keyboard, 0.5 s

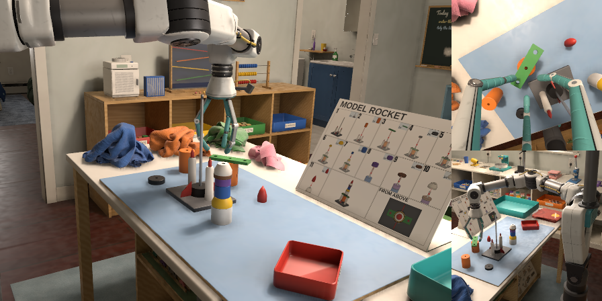R -7 332 1201, 0 100 1, -37 1 -93, 54, tips 0 -33 200, 30 17 200, -29 17 199. Camera 456, 1 27 96, 100 -4 0

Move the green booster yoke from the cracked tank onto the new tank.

> d12 f5 x1
